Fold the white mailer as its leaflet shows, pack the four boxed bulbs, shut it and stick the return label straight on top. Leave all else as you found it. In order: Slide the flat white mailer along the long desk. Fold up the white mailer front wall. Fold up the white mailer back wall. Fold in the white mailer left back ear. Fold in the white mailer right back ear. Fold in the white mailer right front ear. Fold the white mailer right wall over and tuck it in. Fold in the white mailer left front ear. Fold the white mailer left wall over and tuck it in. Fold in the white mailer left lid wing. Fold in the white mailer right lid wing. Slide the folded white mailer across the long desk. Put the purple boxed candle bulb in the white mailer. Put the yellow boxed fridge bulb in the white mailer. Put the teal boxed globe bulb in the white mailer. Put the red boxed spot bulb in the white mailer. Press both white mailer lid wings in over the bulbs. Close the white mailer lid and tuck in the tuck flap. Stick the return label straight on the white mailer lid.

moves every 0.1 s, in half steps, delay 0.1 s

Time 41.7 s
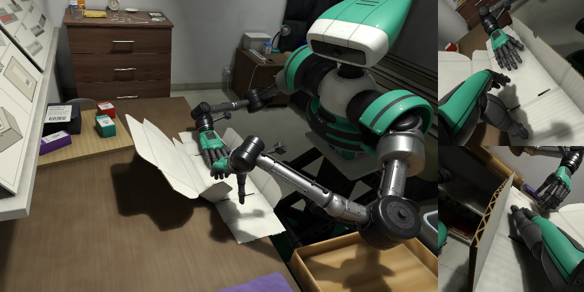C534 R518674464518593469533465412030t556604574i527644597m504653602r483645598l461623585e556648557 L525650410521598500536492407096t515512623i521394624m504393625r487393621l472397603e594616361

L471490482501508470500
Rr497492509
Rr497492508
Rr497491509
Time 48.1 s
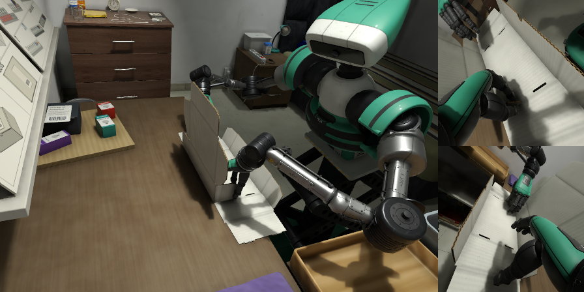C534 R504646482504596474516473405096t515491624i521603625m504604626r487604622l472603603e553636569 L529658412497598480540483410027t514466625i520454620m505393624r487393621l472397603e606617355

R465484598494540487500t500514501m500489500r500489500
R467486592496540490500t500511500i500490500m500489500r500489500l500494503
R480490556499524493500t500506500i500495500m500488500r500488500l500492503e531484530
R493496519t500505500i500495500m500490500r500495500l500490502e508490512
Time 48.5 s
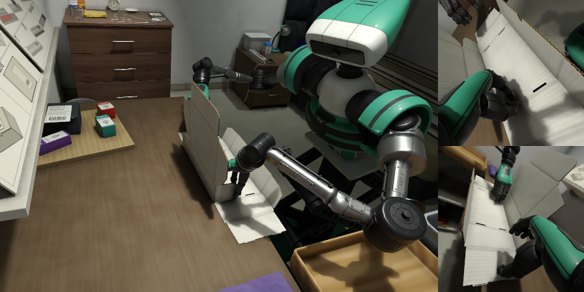C534 R498643500504595469490469405065t515508625i521586626m504589626r487588622l472594608e563631579 L529658413497598479540482410027t514466625i520454620m505393624r487393621l472397603e606617355

Rt500505500m500501500r500495500
R500502500500500500500t501519498i500490499m500499499
Rt500501500i500499500m500499500
Rt500509499i500494500m500492499
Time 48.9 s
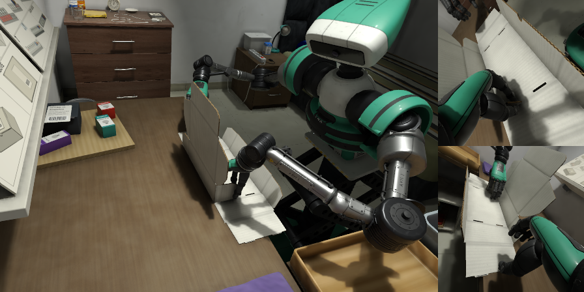C534 R498643500504595469489469405049t516519624i521579625m504586625r488584622l472586609e563631580 L529658413497598480540482410027t514466625i520454620m505393624r487393621l472397603e606617355

R498500499t499491500i500504500m500498500
R498502499i500503500 L503514499
Re503492499 Le496490505
Re505486498 Le500482506
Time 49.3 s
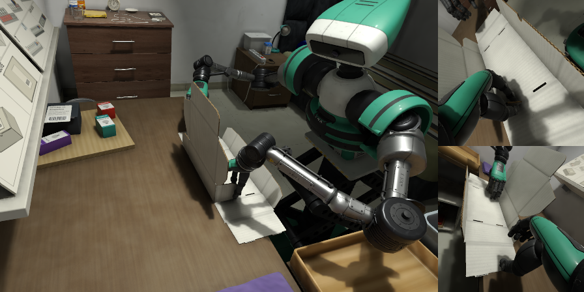C534 R498644500504595469489469405055t515512624i521582625m504583625r488584622l472586609e563631579 L529658413497598480540483410027t514466625i520454620m505394624r487393621l472397603e606616355

R500502500e508482497 Le501480509
Re510480496 L503516499e502480512
Re511476494 Le503476514
Re512474492 Le505474515
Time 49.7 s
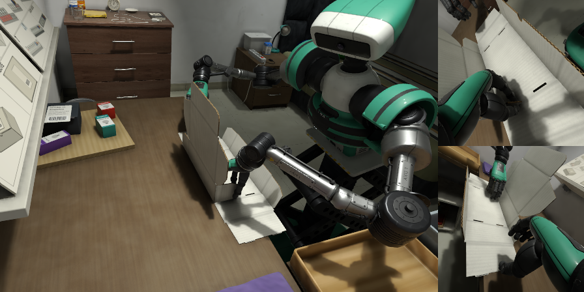C534 R498643500504595469489469405056t514511624i521583625m504583625r488584622l472586609e565626579 L529658413497598479540482410027t515466625i520454620m505394624r487393621l472397603e608610357

Re512472492 Le504472517
Re512470492 Le504470517
Re513470490 Le503468519
Re513468490 Le503468519
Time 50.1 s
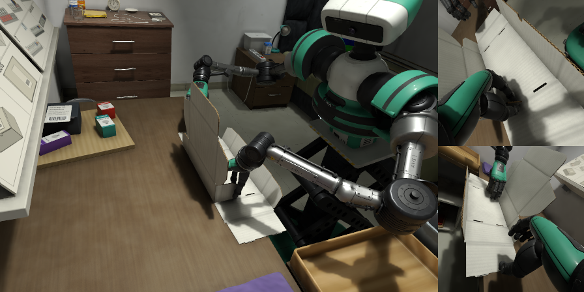C534 R498643500504595469489469405056t514511624i521583625m504583625r488584622l472586609e568620577 L529658413497598479540482410027t515466625i520454620m505394624r487393621l472397603e610603360

Re511468489 L503514499e501468520
Re511470489 Le501470520
Re509470488 Le501472520
R500500500e508472490 L503514499e499474519
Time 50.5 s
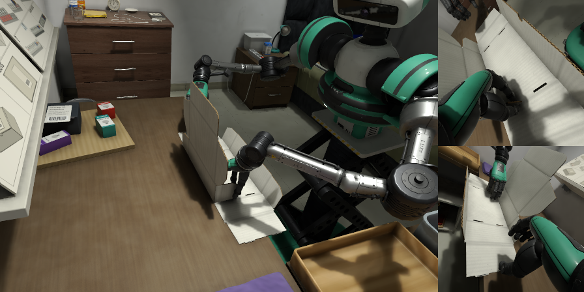C534 R498644500504595469489469405056t514511624i521583625m504583625r488584622l472586609e570613574 L529658413497598479540482410027t515466625i520454620m505394624r487393621l472397603e611596363

Re508474490 Le498476516
Re506478491 Le499480514
R498498499e505482493 L501512498e497484514
Re502486494 Le497488512
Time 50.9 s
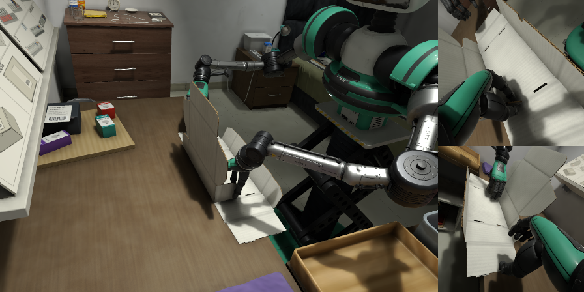C534 R498643500504595469489469405056t514511624i521583625m504583625r488584622l472586609e571608572 L529658413497598479540482410027t515466625i520454620m506394624r487393621l472397603e611591366

hold
Re501494498 Le498496506
hold
hold
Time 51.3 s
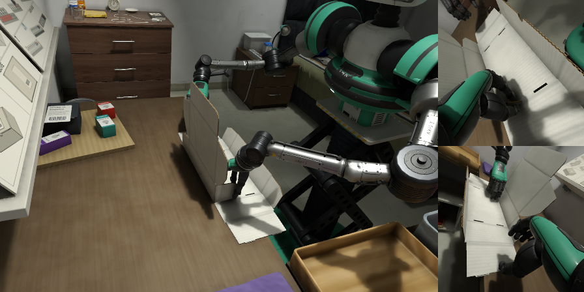C534 R498643500504595469489470405056t514511624i521583625m504583625r488584622l472586609e571606572 L529658413497598479540482410026t515466625i520454620m506394624r487393621l472397603e611590367

hold
hold
R461522484506506491500
R424542470509510482500
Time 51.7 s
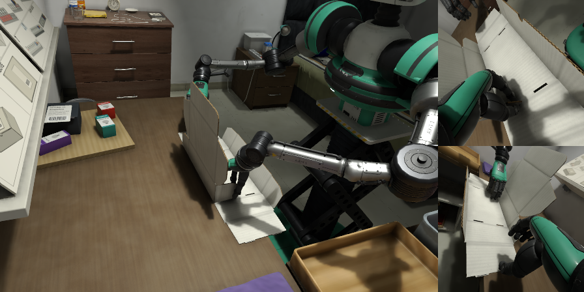C534 R495645499506595470487471405056t515511624i521583625m504583625r488584622l472586609e569607569 L529658413497598479540482410026t515466625i520454620m505394624r487393621l472397603e611590366

R410534462509512482500
R418518458504512489500
R452508447500510494500
R495504438498504499500
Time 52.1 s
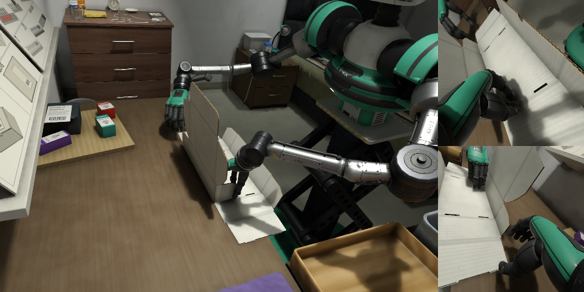C534 R480651490514595472477476406056t515511624i521583625m504583625r487584622l472586609e554606552 L529658413497598479540482410026t515466625i520454620m506395624r487393621l472397603e611590366

R538500455498494506500
R566500479497484512500
R579502486496472520500
R581504476496460526500
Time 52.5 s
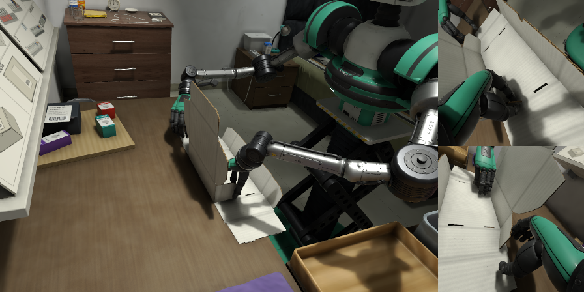C534 R492651483509596472490473404057t515511624i521583625m504583625r487584622l472586609e561610556 L529658413497598479540482410026t515466625i520454620m506395624r487393621l472397603e611590366

R575512459493454527500
R563516444492454525500
R546516434496462520500
R527510433500472515500
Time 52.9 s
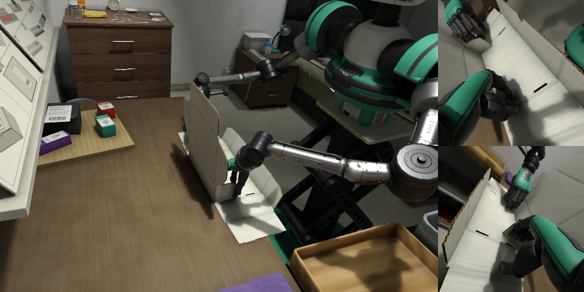C534 R506654470499595470529472408056t515511624i521583625m504583625r488583622l472585609e564613554 L529658413497598479540482410026t515466625i520454620m506395624r487393621l472397603e611590366

R509502439505484509500
R500496451509494504500
R510494497509504495500
R523492546505514487500l500500501
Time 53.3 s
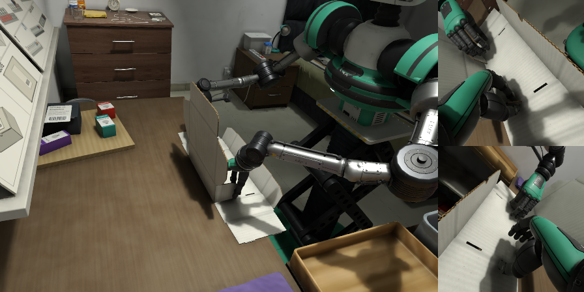C534 R508654463499597475532477408056t515511624i521583625m504583625r488583622l472585609e562613549 L529658413497598479540482410026t515466625i520454620m506394624r487393621l472397603e611590366

R516494573503516486500l500500501
R503496579503512488500
R491498581505516493500
R487498581507526499500e530476566
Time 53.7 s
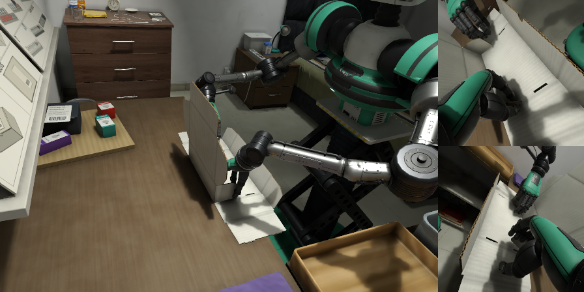C534 R510652480503597477519477405057t514511624i521583625m504583625r488583622l472585610e568612561 L529658413497598479540482410026t515466625i520454620m506395624r487393621l472397603e611590366

R492498579509540499500
R499496568511546500500
R501498539506530500500l500500499
R499498513
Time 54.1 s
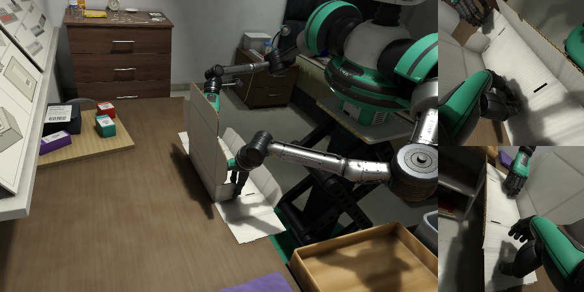C534 R509652494497598483493483402057t514511624i521583625m504583625r488583622l473585610e576606575 L529658413497598479540482410026t515466625i520454620m506395624r487393621l472397603e611590367

R497500501502502501500
hold
hold
hold
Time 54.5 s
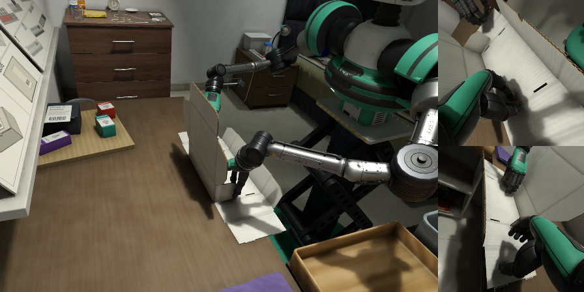C534 R509652494497599484492483402057t514511624i521583625m504583625r488583622l473585609e576606575 L529658413497598479540482410026t515466625i520454620m506395624r487393621l472397603e611590367

hold
R543516504500516500500
R583528503500530500500
R584522484502526501500
R559512461503510499500
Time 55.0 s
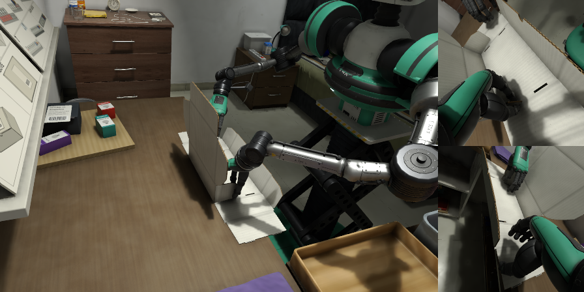C534 R522656494494599485477484404057t515511624i521583625m504583625r487583622l473585609e587604582 L529658413497598479540482410026t515466625i520454620m505394624r487393621l472397603e611590367

R527506442505490498500
R502498436507472499500
R478488446509454499500
R466482456508444497500
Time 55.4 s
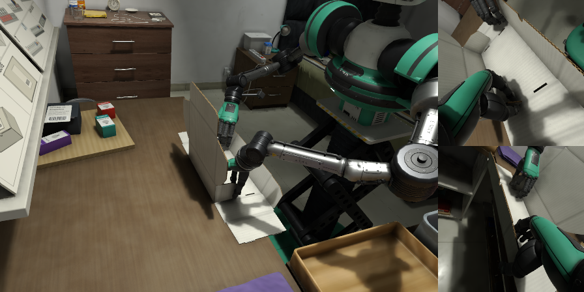C534 R525656483497599489490488401057t515511624i521583625m504583625r487583622l473585609e578609573 L529658413497598479540482410026t515466625i520454620m506395624r487393621l472397603e611590367

R466478450506446496500
R475480434507454494500
R490484427506466490500 L503512497
R505490429505480487500t500501501
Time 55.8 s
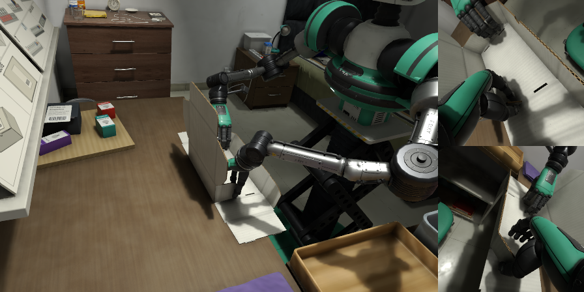C534 R519652469506600495529493404058t515509624i521583625m504583625r487583622l473585609e562611555 L529658413497598479540482410026t515466625i520454620m505395624r487393621l472397603e611590367

R520498435505492487500
R530504445505500487500
R536508458504506489500t500503500
R538512470502510490500t500504500
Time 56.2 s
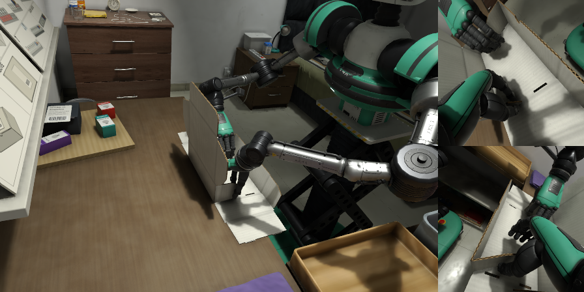C534 R524652458514599499531494405059t515509625i521583625m504583625r487583622l473585609e559612545 L529658413497598479540482410027t515466625i520454620m505394624r487393621l472397603e611590366

R540512480502514490500
R533512487500514494500
R494500500494506500500
R454488514487500506500
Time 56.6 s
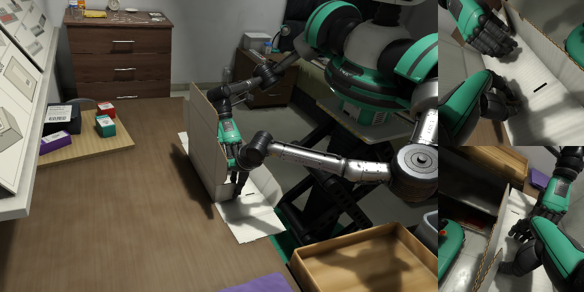C534 R531654454520598498523493403056t514512625i521583625m504583625r488583622l473585609e562615545 L529658413497598479540482410027t515466625i520454620m505394624r487393621l472397603e611590366

R440480526482504508500
R447478535477512508500t501500499
R456474545474520507500t500499499
R467472551473528509500
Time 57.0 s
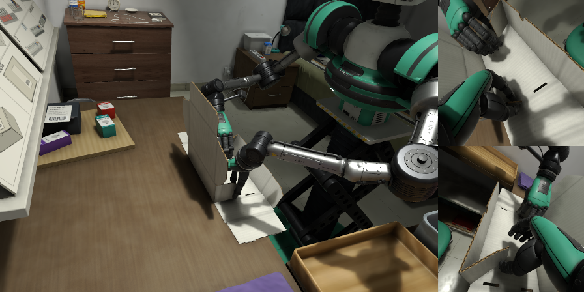C534 R519649461512597479516477404055t515512624i521583625m504583625r487583622l473585609e564614552 L529658413497598479540482410027t515466625i520454620m505394624r487393621l472397603e611590366

R480470555472540510500t500498500
R493468555474552511500e591506579
R509474549480558512500
R520482540486560509500
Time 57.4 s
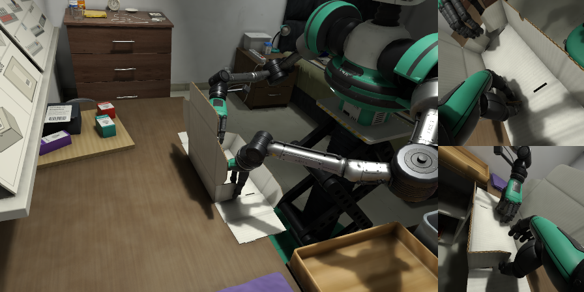C534 R516642471496592462489462408057t515511624i521583625m504583625r487583622l472585609e582614569 L529658413497598479540482410026t515466625i520454620m505394624r487393621l472397603e611590366

R533492530491562507500e620506535
R543498522494562504500e641526492
R545500516495564502500e665540443
R541502510497566503500e677538396
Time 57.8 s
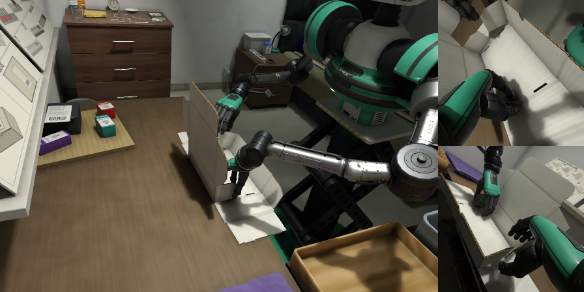C534 R524641477472589463448454428057t515510624i521583625m504583625r487583622l473585609e612619568 L529658413497598479540482410026t515466625i520454620m505394624r487393621l472397603e611590366

R530508488499564502500e656528362
R519508464499560502500e619514347
R490504460499542502500e554514382
R469500470501522503500e494518435
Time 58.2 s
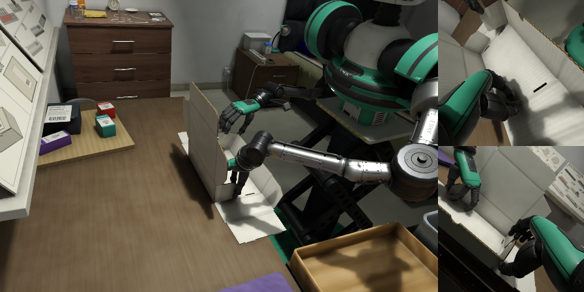C534 R527642473458588477425452455058t515509624i521583625m504583625r487583622l473585609e636623540 L529658413497598479540482410027t515466625i520454620m505394624r487393621l472397603e611590366

R480500501498510506500t500502500e491504501
R507500526494504510500e516482547
R516500526494500509500e519480544
Re510492519
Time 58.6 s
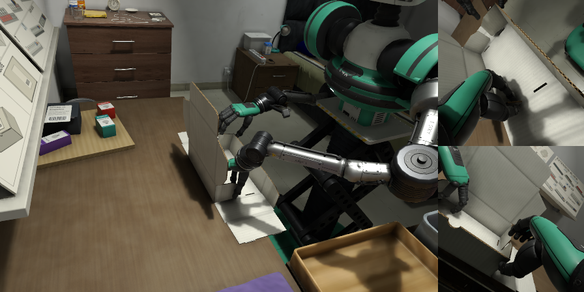C534 R526642475453585477425447460057t515511624i521583625m504583625r487583622l473585609e636622545 L529658413497598479540482410027t515466625i520454620m505394624r487393621l472397603e611590366

hold
hold
R486516540499498504500e482490555
R474530580498496506500t501500500
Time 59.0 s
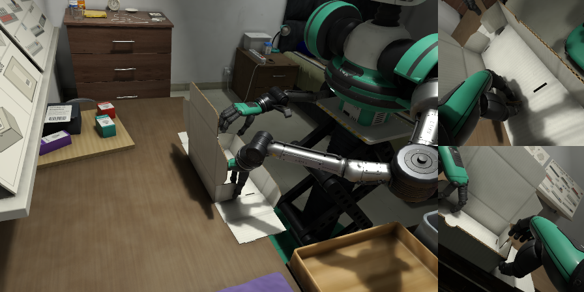C534 R526642476452584476426446460057t514511624i521583625m504583625r488583622l473585609e635621549 L529658413497598479540482410027t515466625i520454620m505394624r487393621l472397603e611590366

R467534599496494505500
R468534597495494507500
R468546586494494510500
R465558570492496514500
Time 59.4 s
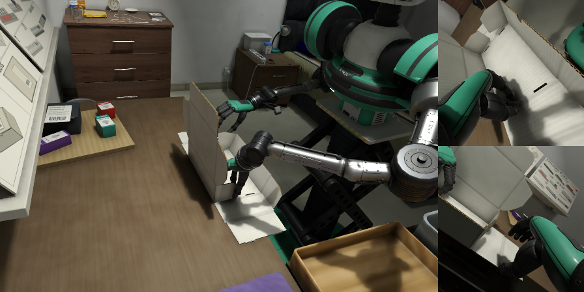C534 R519650497449581471431441458057t515511624i521583625m504583625r487583622l473585609e628613570 L529658413497598479540482410026t515466625i520454620m505395624r487393621l472397603e611590366

R457556539492498514500
R451544510494500510500
R451516493498500506500
R456484487499502502500
